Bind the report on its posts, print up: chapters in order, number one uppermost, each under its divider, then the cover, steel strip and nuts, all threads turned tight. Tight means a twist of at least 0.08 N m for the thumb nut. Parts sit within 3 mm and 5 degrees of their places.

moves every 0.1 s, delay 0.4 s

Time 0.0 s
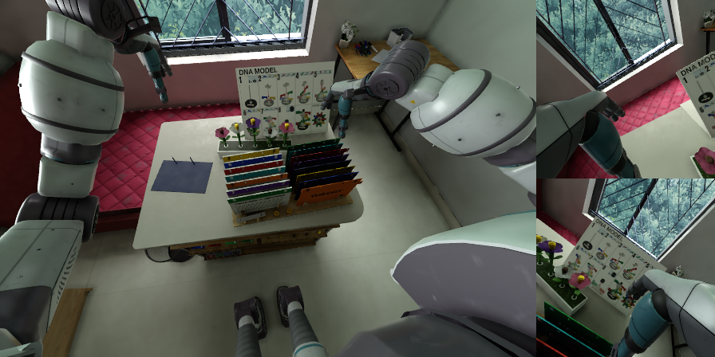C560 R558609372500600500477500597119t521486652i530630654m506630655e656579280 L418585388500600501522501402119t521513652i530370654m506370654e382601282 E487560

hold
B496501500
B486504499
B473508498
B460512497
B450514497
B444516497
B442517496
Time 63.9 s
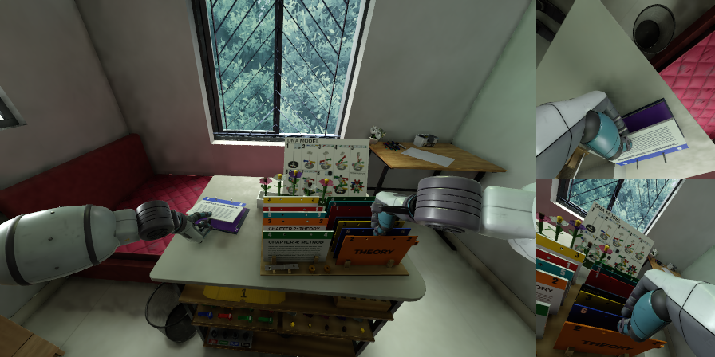C532 R582603343503599510528490596000t522544653i524573655m509554593e667536244 L442627382531521593484405527000t521450652i525432654m509444579e343561267 E500532

Rt501508497i501492496m500500496 Lt500502499i500498499
Rt502514495i502489495 Lt500503500
Rm500500496 Lt500502500
Rt501514495i502487495m500500496
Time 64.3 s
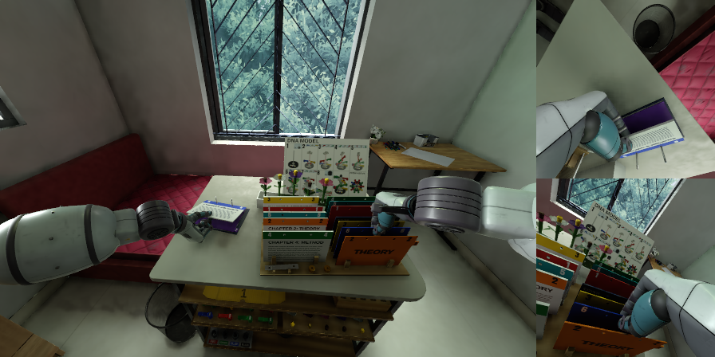C532 R582603343503599510528490596000t521548654i525567656m509554593e667536244 L442627382531521593484405527000t521452653i524429655m509444579e343561267 E500532

R500499500m500500496
R500496500t502513496m500500496 L500501498499500501500
R500490500i502486495m500500496 L499501496497500501500i500501500e501493503
R500479500t503514496m500500496 L499500494494500502500e501491504
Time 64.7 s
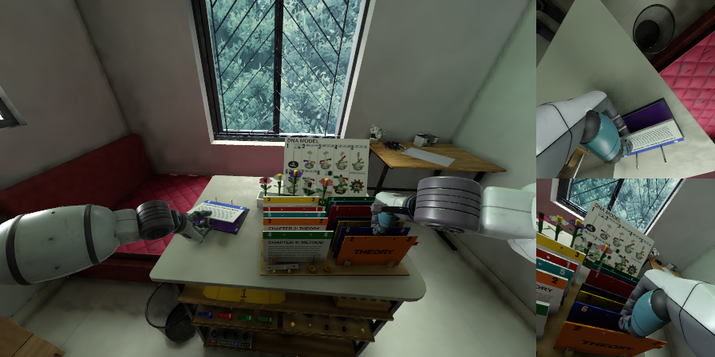C532 R582603343503599510528490596000t521550653i525566655m509554588e667536244 L442627382531521593484405527000t521454652i524427654m509444579e343561267 E500532

R500469500i503485494m500500496 L498499491491500503500
R500458500m500501497 L497501489489500503500i500502500
R500450500e499486498 L497501490489500503500t500505501i499498500m500500502
R499444500e499482499 L498500492491500502500t500506501i499495500m500501506
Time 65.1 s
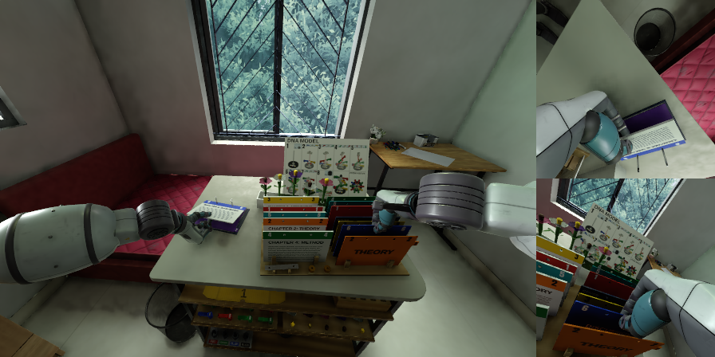C532 R582600343503599510528490596000t521551653i525567655m509555583e667536244 L441628381531524592485406530000t521454652i524427654m509444579e343560267 E500532

R499442501e497481502 L498498494493499502500m500501505
R496446502499502501500 L498491497t501503501i500498501m500501508
R490452505497505502500 L500482500499500500500m500500505
R477467512494509505500 L501473501501503498500m500499505
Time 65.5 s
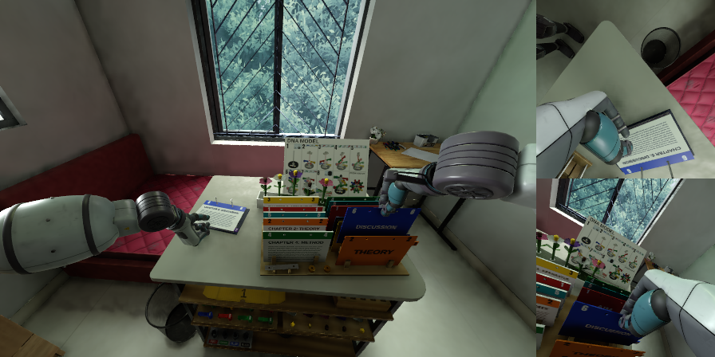C532 R582581343503599510528490596000t522551653i526567655m509555579e667532243 L440629376530539587489411544001t521457652i524426654m509445580e344557269 E500532

R465481520492515508500e473468549 L501470502502506496500m500500503e494488491
R455493525490520509500e464467558 L503472505506511492500m500500503e492490485
R450499526489521510500e458471560 L505477506510517488500m499500503
R452503525489520510500e459480554 L505483506511519487500
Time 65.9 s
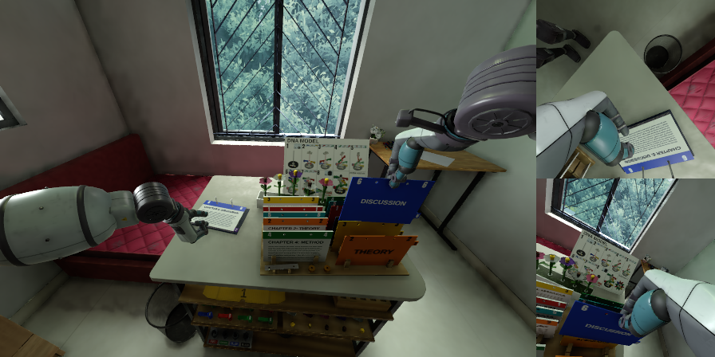C532 R579558345500600507533493594000t522551653i526567655m509556579e665523247 L440623375529543586490413547006t521461654i524423655m509446588e343555269 E500532

R457502523490519509500e462487546 L506486507512519486500m500500501
R461502521491518509500e464490539 L507488507512519486500
R462502520492518509500e466493534 L506489507512519487500
R462502519492517509500e467495531 L506489508511518487500
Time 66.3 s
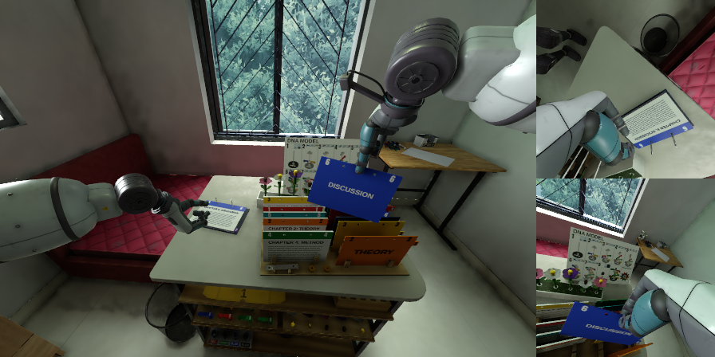C532 R559556354485599494558514580000t522551653i526567655m509556579e651510270 L443611376550529581486410541006t522461654i524423655m508446592e340551263 E500532

R461503519491517509500e466497530 L507490508511518486500
R459502521491518509500 L508489508512519484500
R456503522490519510500 L509489509512519483500
R453503524489521511500 L510488511513521481500
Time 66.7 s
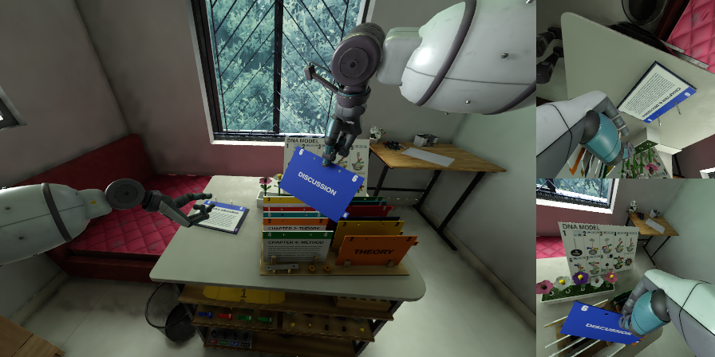C532 R541557363469594486574533558000t522551653i526567655m509556579e635505288 L447605379574505567479407531006t522461654i524423655m509446593e338555259 E500532

R451504525489522512500e458507529 L512487511514522480500
R450504525489523512500e460508525 L513487511514521480500
R453503522490522512500e463509522 L512488509512519482500i500499500
R460503518491518510500e470511517 L509491507509515486500
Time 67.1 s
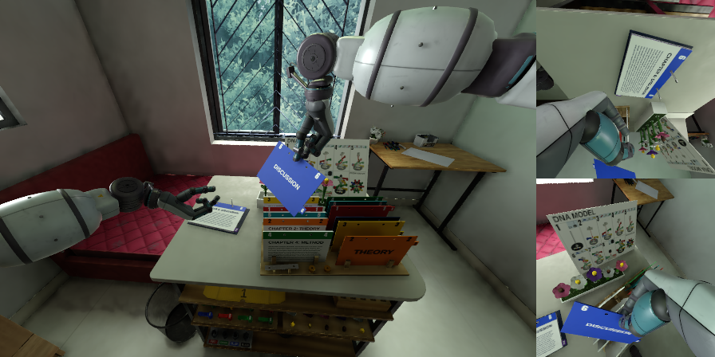C532 R521557372452586484581551529000t522551653i526567655m509556579e619506302 L451598382588477542465409523006t522461654i524423655m509446593e342567262 E500532

R471501513494513508500e477508513 L507494504506509491500
R483500507497508505500 L504497501503504496500
R493499502499504502500
R499499500500501501500
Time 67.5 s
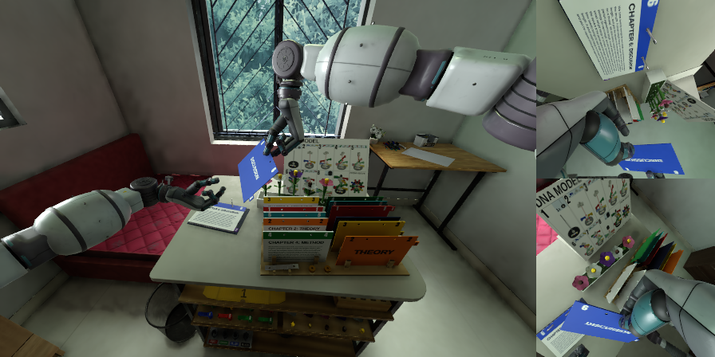C532 R499558383434574490575566493000t522551653i526567655m509556579e601509313 L456591384585448508448417521006t522461654i524423655m509446593e355582275 E500532

hold
hold
Rt503514495
hold
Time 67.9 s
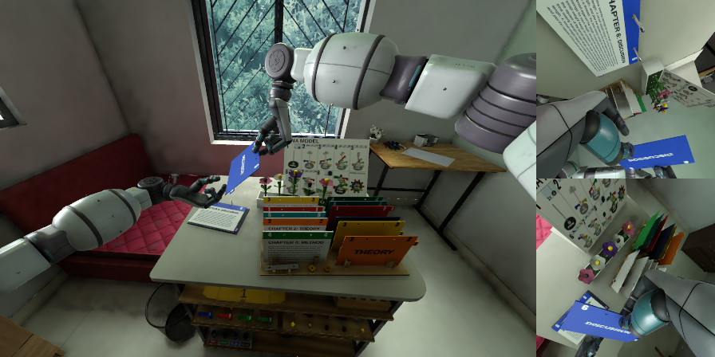C532 R492558386429570493570569482000t522551653i526567655m509556579e594512317 L457589385582443501444420521007t522461654i524422655m509446593e360585280 E500532

hold
L504498502501501500500
L507495504502501500500
L512492505504500500500
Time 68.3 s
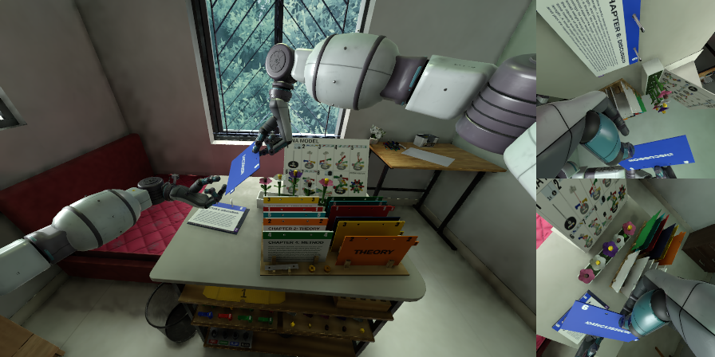C532 R492559386428569493569570482000t522551653i526567655m509556579e595512317 L457590385582443501444420521007t522461654i524422655m509446593e360585280 E500532

R500500500 L514489505504500500500
L515487503503500500500
L513488501
L510491500
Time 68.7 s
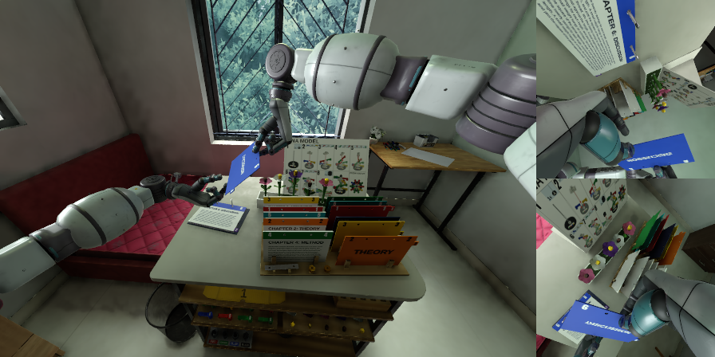C532 R492559386428569493569570482000t522551653i526567655m509556579e595512317 L459588386582443499444419519007t522461654i524422655m509446593e361586282 E500532

L507494500t500497500i500502500
L504497500t500494500i500506500
Lt499494500
Lt500494500i501506500
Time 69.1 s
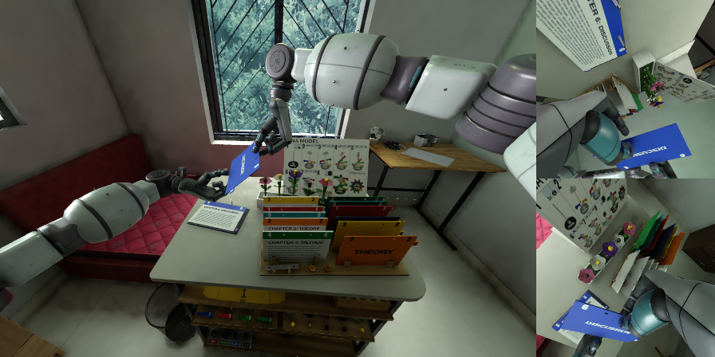C532 R492558386428569493569570482000t522551653i526567655m509556579e594512317 L465583387582443497444418516007t522461654i524422655m509446593e363585284 E500532

Rt504514495i502486495 Lt500494500i501506500
Lt500494500i501506500
Rt503511496i501489496 Lt500497499i500503499
Rt500503499i500496499 Lt501490496i502511496m500500498
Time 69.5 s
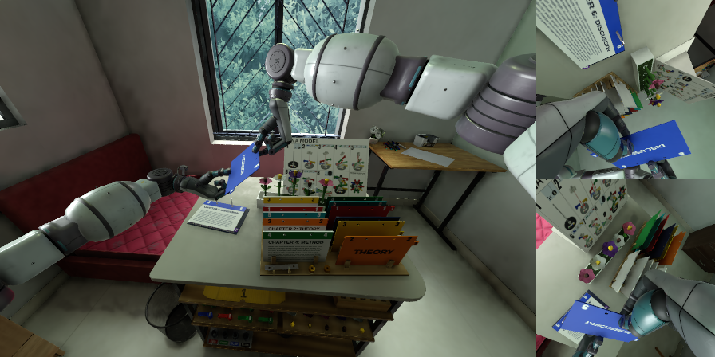C532 R492559386428569493569570482000t522551653i526567655m509556579e595512317 L467582387582443497444418516000t521455654i524428655m509446593e364585285 E500532

Rt500499500i500500499 Lt502482493i503518493m500501496
Rt500499500 Lt503478491i504522491
Ri500500499 Lm500500496
Rt500499500i500501500 Lm500500496
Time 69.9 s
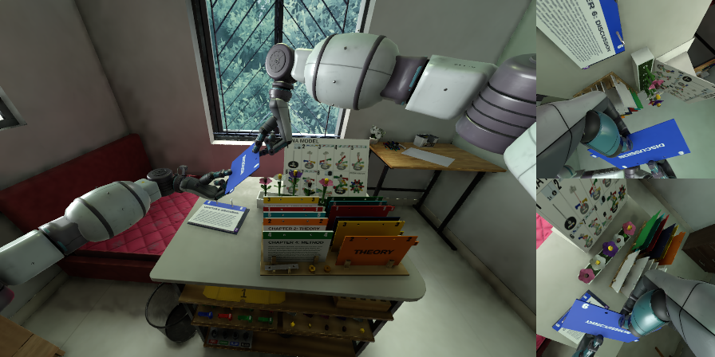C532 R492558386428569493569570482000t522551653i526567655m509556579e595512317 L467582387582443497444418516000t521451654i525432655m509446593e364585285 E500532

Rt500498499i500503500 Lm500500496
Rt500496499i499504500 Lm500500496
Rt500497500
Rt500497500m500499506 Lm500500496
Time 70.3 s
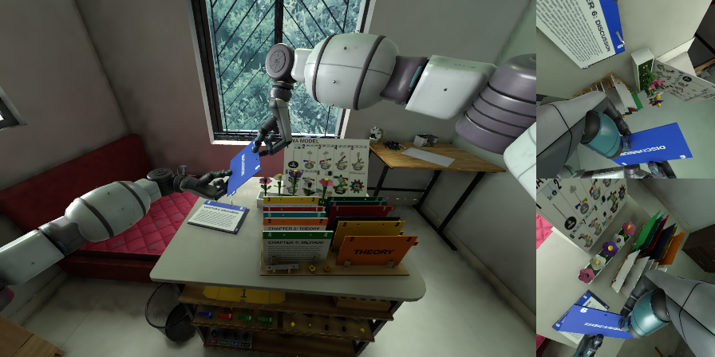C532 R492558386428569493569570482000t522548653i526569655m509556579e595512317 L467582387582443497444418516000t522449653i528434655m509446587e364585285 E500532

Rt500498501m500498509
R504497501m500500506
R508493501i499500500m500500507 Lm500499498
R513488501500498500500 L497502498498497502500
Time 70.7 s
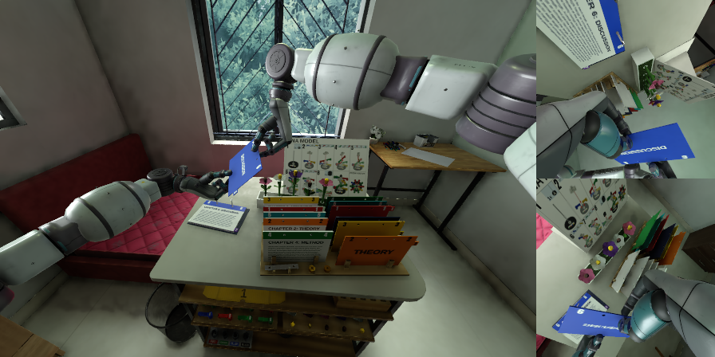C532 R492558386428569493569570482000t522545653i525573655m509555579e595512317 L467582387582443497444418516000t522449653i528434655m509446583e364585285 E500532

R515486501501495499500m500500504 L494504495496493504500
R513490501504488497500m500500502 L489506490493488508500
R508497500507480496500 L484509486490483511500
R504504499509475495500e499495499 L481510485488480513500
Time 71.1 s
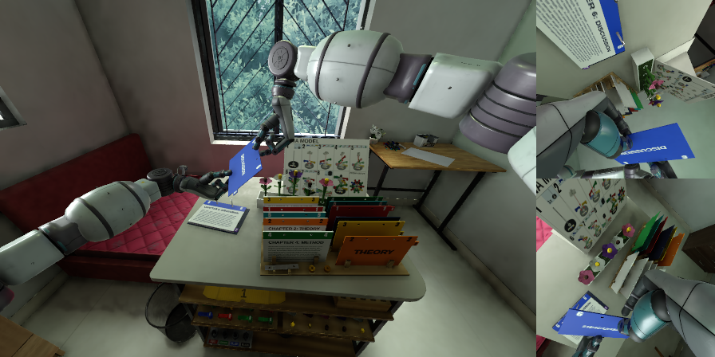C532 R495556386428569492569570483000t521543653i524573655m509554591e596511316 L466583387583444499445418516000t522449653i528434655m509445579e362584283 E500532

R501507500511472494500 L482512484487479514500
R501508500511471494500 L483511484487479515500t504480492m500499500
R501509499511471494500 L484511485487480515500
R501508499511474494500e503497498 L485509487488481513500
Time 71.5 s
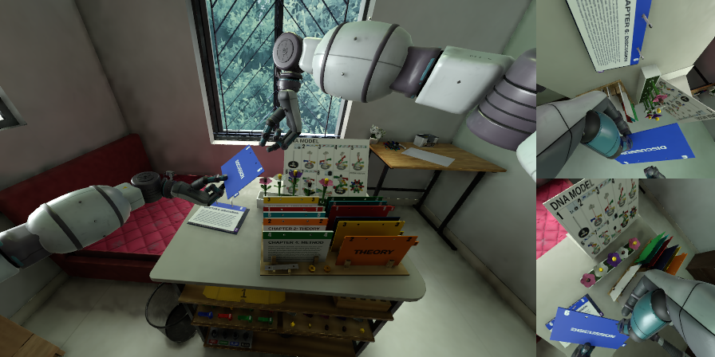C532 R500554386434573483574567504000t521543653i524573655m509554593e597510315 L461586384587456522452413516000t522449653i528434655m509445579e353579274 E500532

R500507499510477495500e505495496 L487509488488482512500
R500506498511478495500 L488508489489483511500
R500506498512479494500 L488508490489484511500
R500505498512480493500 L488508490489484511500
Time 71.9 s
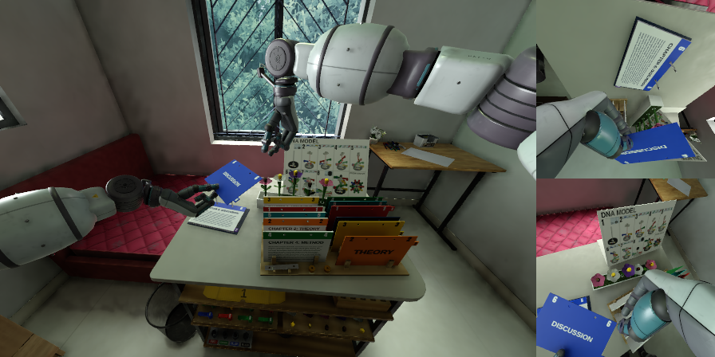C532 R501558386452582470568557546000t521543653i524573655m509554593e597509315 L454593378581481555466408520000t523449653i528434655m509444579e340564259 E500532

R500506497513479493500 L489509490488483512500e500483503
R500507497514477493500 L488510490488481513500e502487507
R501507496515476492500 L488512491488481513500e504493511
R501508496516475492500 L489515492489482512500e506497515
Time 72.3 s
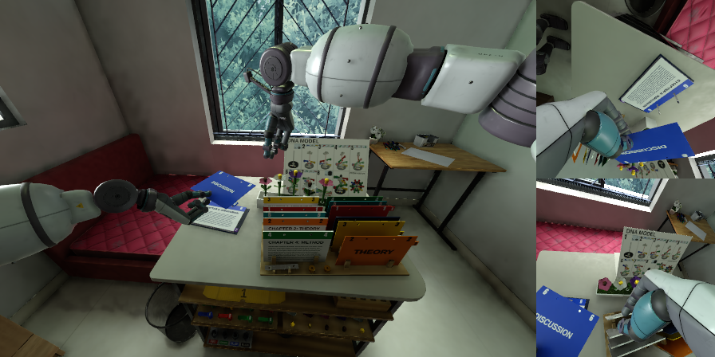C532 R502561385470591471552541575000t521543653i524573655m509554593e599508314 L447597374566504575475407527000t523449653i528434655m509444579e336552254 E500532

R500514496515477493500 L492521494491486509500e507501516
R501520496512482494500 L495527496494491506500e506504513
R500531498508488496500 L497530499
R500540500504494499500e507519502 L498529500499498501500
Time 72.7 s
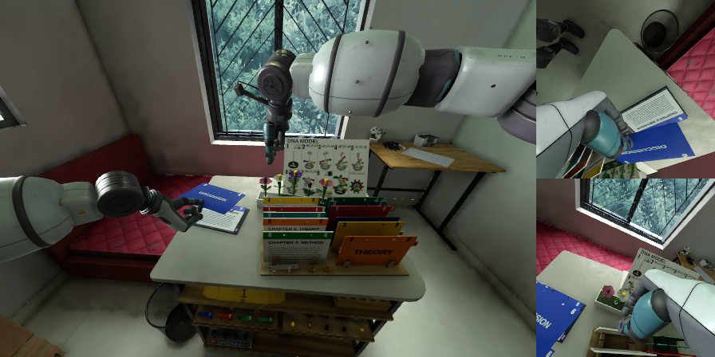C532 R503564384490598485525517595000t521543653i524573655m509554593e604507312 L441603370541527587483408536000t523449653i528434655m509444579e337547256 E500532

R500542500501497500500e504518503 L500522500t505479492i501522490
R500537499e501517504 L501512500
R500525499e500511503 L500504499i502521491
R500513499e500508502 L500502499
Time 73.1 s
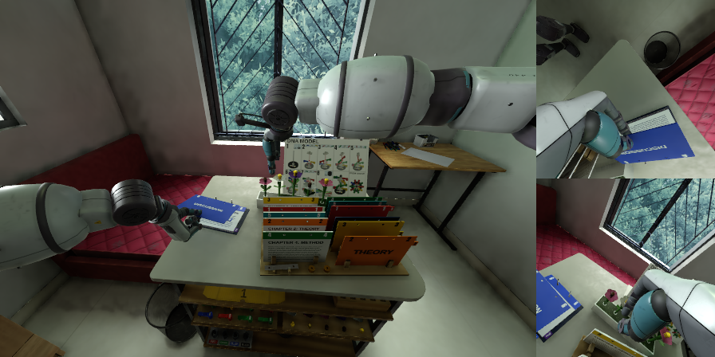C532 R503575383500600500501500600000t521543653i524573655m509554593e609511310 L438615369529535589485410540000t523449653i528434655m509444579e339548261 E500532

R500504500e499503501
L500500500
hold
hold
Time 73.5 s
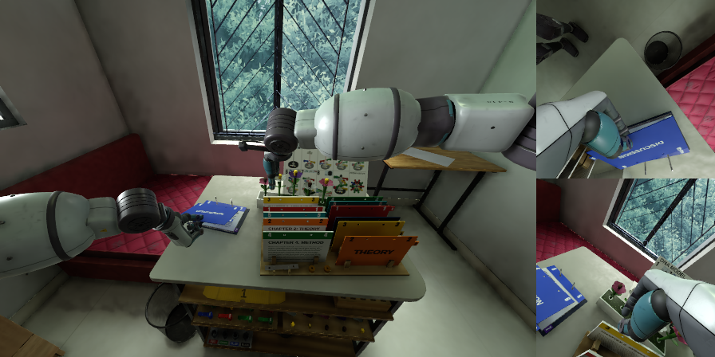C532 R504589383500600500500500600000t521543653i524573655m509554593e610517311 L438619369528535589485410540000t522450653i525434655m509444579e339550262 E500532

hold
hold
hold
R506501493501503500500t500498500i500502500 L501496504501501501500
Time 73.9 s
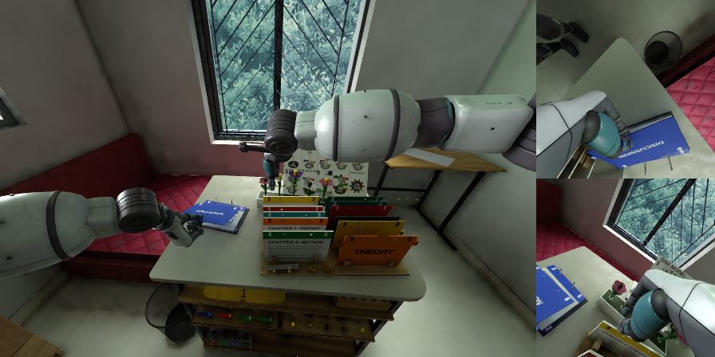C532 R504589383500600500500500600000t521543653i524573655m509554593e610518311 L438619369528535589485410541000t522450653i525434655m509444579e339550262 E500532

R513501484502506500500 L503491509502501503500
R522502473504509500500i500501500 L506487515503501504500
R530504464505512499500e523498485 L507487520503501504500e509495517
R533507461505514499500e522498485 L507494522502501503500e510495519
R530509464504513499500e519501487 L506501520
R521513473502509499500e512504492 L504507514
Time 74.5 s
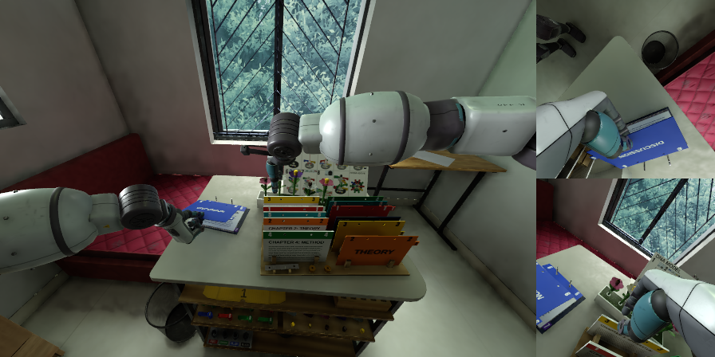C532 R508589378500600502506498600002t521542653i524575655m509554593e613518310 L440617371529535589488409539000t522450653i525434655m509444579e340550263 E500532

R512513485501506499500 L501508508
R505510493 L500510503
R501506498 L500510501
L500510500
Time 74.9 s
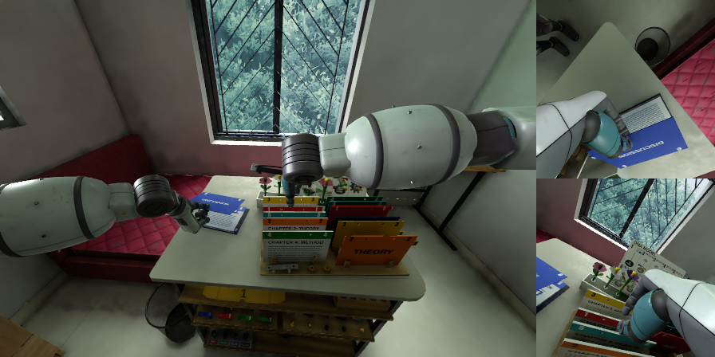C532 R520593363501599510525490596002t521541653i524574655m509554593e623518303 L442615381528533590492407537000t522450653i525434655m509444579e344549271 E500532

L500510500
L500507500
L501504500
hold
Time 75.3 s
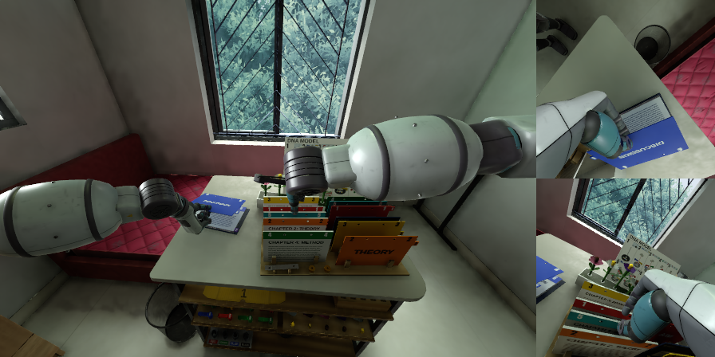C532 R523596360502599510528489595002t521541653i524574655m509554593e625520302 L443619382528533590492407537000t522450653i525434655m509444579e346550273 E500532

hold
L500500500
hold
hold
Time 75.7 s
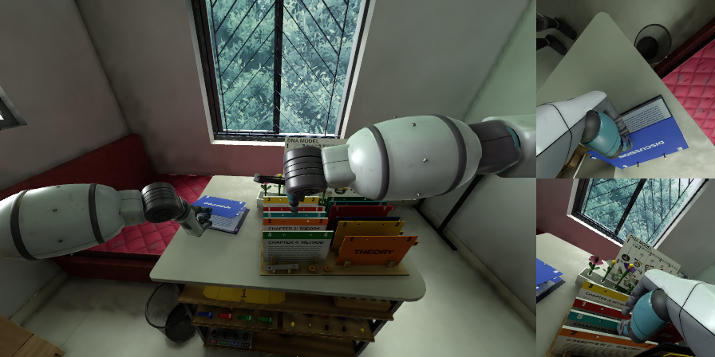C532 R523596360502599510528490595002t521541653i524574655m509554593e624520303 L443622382528533590492407537000t522450653i525434655m509444579e346552273 E500532

R501503500 L500503500
R501507501 L500506500
R501511502 L500509500
R501513503 L500511500
R500512502 L500509500
R500509500 L500506500
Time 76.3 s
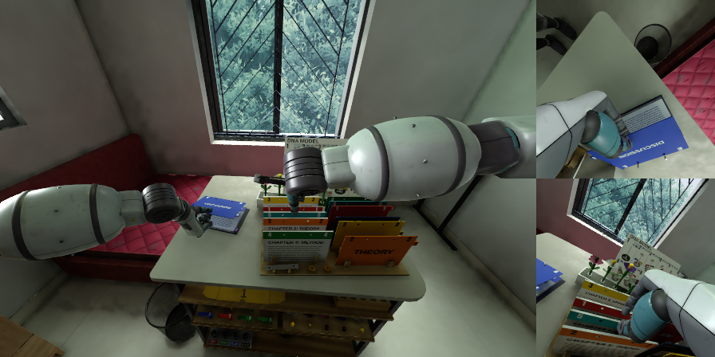C532 R523597360502599510528490595002t521541653i524574655m509554593e624520303 L443623382528533590492407537000t522450653i525434655m509444579e346552274 E500532

R500505499
Rt500503500i500500501 Lt504484494i502516494
Rt500505500i500497501 Lt502494498i501505498
Rt500505500i501496500 Lt500501500i501500500
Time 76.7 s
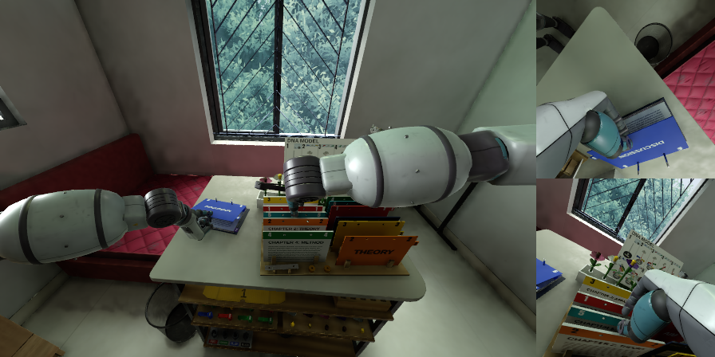C532 R523602361502599510528490595002t521541653i524574655m509554593e624524303 L443627382528533590492407537000t522450653i525434655m509444579e346554274 E500532

Rt500505500i501493500 Li500499500
Rt500505500i501494500
Rt500501500 Lt501500500i500500499
Rt501506498i501493497m500500499 Lt501503500i500498500
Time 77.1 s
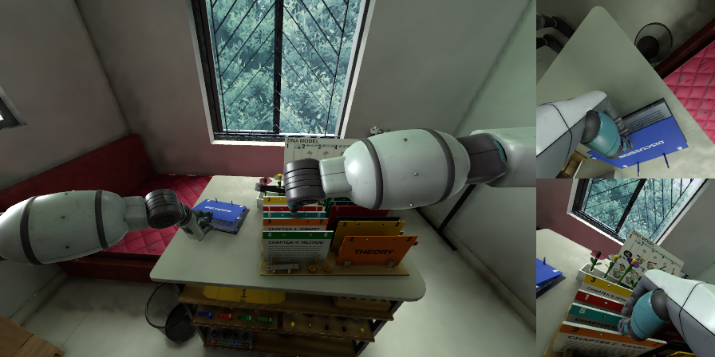C532 R523603361502599510528490595000t522545653i524572656m509554593e624524304 L443627382528533590492407537000t522450653i525433655m509444579e347554274 E500532

Rt501512496i502488495m500500496 Lt500506500i499494500m500501504
Rt502516494i502486494 Lt500506500i499494500m500500505
Rm500500496 Lt499504500i499497500m500503507
R500499500t502515494i502485494m500500496 Lm500501508
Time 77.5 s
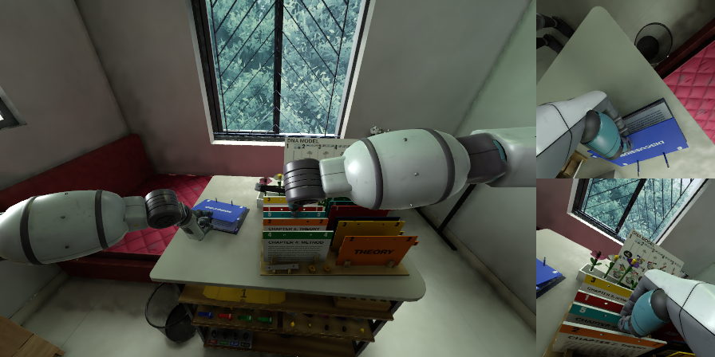C532 R523603361502599510528490595000t521547654i525568656m509554593e624524304 L443627382528533590492407537000t522452653i525431655m509444579e347554274 E500532

R500495500t502515495m500500496e500494499 L500500498498500500500m500499505
R500490500m500500496e498492499 L499500496496500501500m500498504
R500479500e500489497 L498500494494500502500m500500503
R500468500t503515495m500500496e503483494 L498501492491500503500m500501503
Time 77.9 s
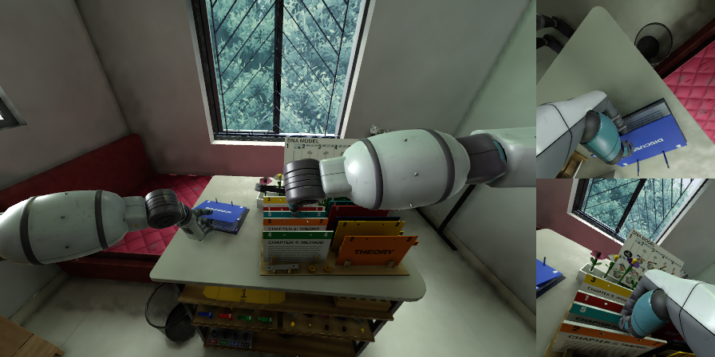C532 R523603361502599510528490595000t521549653i525567655m509554588e624524304 L443627382528533590492407537002t522458653i524425655m509446586e347554274 E500532

R500457500e501478493 L498501490490500503500
R500450500e502474491 L498501490490500503500t500502500i500498500
R500444500m500501498e502474490 L498499492491500502500t500503500i500497500
R500443500e501475490 L498498494493500502500
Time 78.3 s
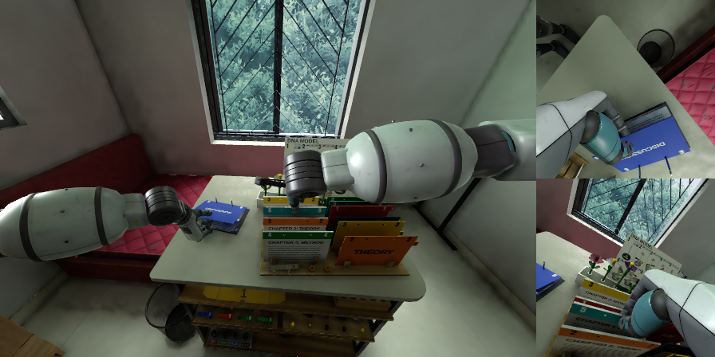C532 R523597361502599510528490595000t521549653i525567655m509554583e624522303 L442628380528540587494410543002t521458653i524425655m509445592e347553274 E500532

R499445501499502501500e497474492 L498491497496500501500
R496452503497504502500e493477496 L499483499
R492466507494509505500e486485504 L500473501501501498500
R489481511492514508500e483493510 L502469501503504494500
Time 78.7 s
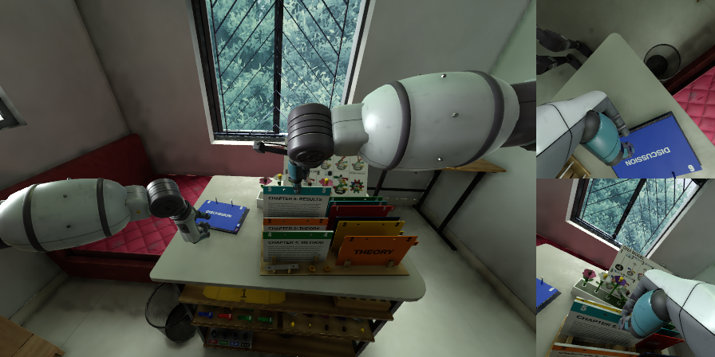C532 R523575361502599510528489595000t521549653i525567655m509555580e626511299 L441629376526553581497417555005t521460653i524423655m509446593e348551276 E500532

R487493515489519511500e479500515 L503473503506508488500
R485500516488521512500e477503517 L504480505510511483500
R484503516488522512500e478506517 L504486505512514479500
R484502516488522512500e481507515 L505487506514516476500
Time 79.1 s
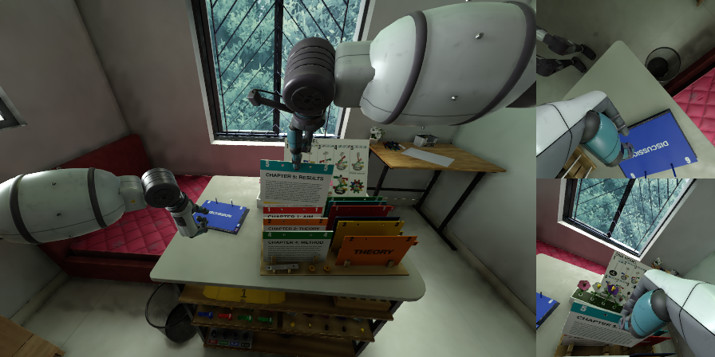C532 R521557363497600504538497592000t521549653i525567655m509555579e623502298 L441620375528553580497417556006t521461653i524423655m509446593e347548276 E500532

R486503514489520511500e483507513 L505489506514515477500
R488502513490517510500 L505491506513513480500
R489502512491516510500 L505492506512513481500
R489503511491517510500 L505492507512514482500
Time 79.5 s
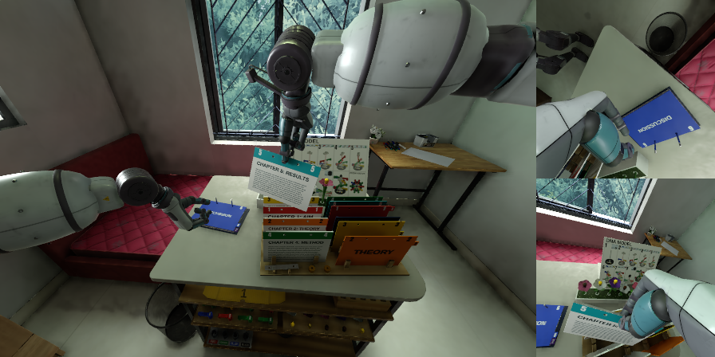C532 R513556369478597490563522574000t521549653i525567655m509555579e614503304 L444610377553531579483413546006t521461653i524423655m509446593e341549265 E500532

R489503511491517510500 L506492507513514483500
R487503512490518511500 L508490508515517484500
R486503513488520512500e488510509 L510488510518520484500
R485504514487522513500 L511486512519522484500
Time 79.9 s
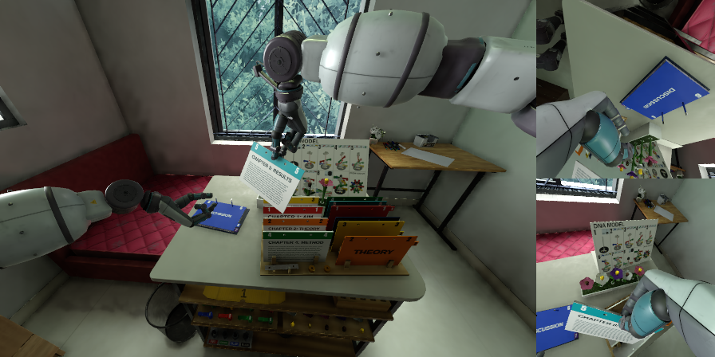C532 R507557374459590484575543550000t521549653i525567655m509555579e607507310 L448604379573499568465413536006t521461653i524423655m509446593e339557259 E500532

R485504514488522513500 L511486512519522485500
R486504513489520512500 L511487511518520486500e531528534
R488503510490518511500 L511489509516518488500
R491502506493513508500 L508490506512513491500
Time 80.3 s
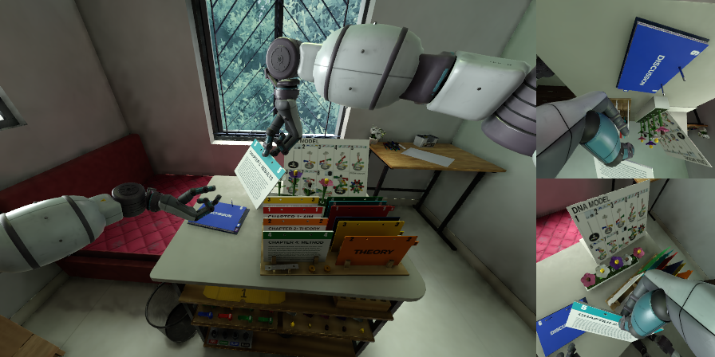C532 R500558380440579485577562518000t521549653i525567655m509555579e603512314 L452597382585468542454416528006t521461653i524423655m509446593e343571262 E500532

R495500504496507505500 L505495503507507495500
R497500501498503502500 L502498501503503498500
hold
hold
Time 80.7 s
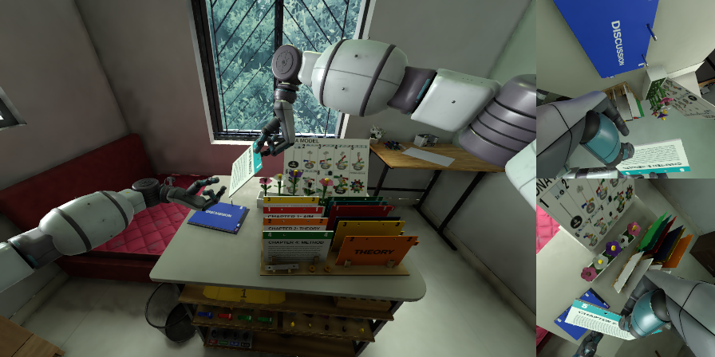C532 R493558385425565493566574486000t521549653i525567655m509555579e599518316 L456590384584446507446419522006t521461653i524423655m509446593e356583276 E500532

hold
hold
L504498502500501499500
L507496503500502499500
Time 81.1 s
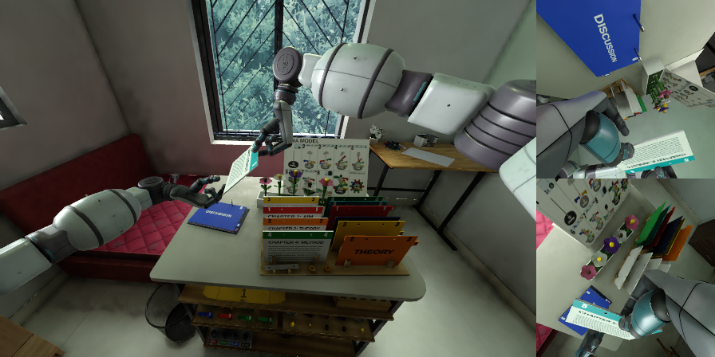C532 R492559386423563495563575481000t521549653i525567655m509555579e599520317 L457590385582443501444420521006t521461653i524423655m509446593e361586280 E500532

L512493505500502499500
L514490505500503499500
L515488504
L513488502
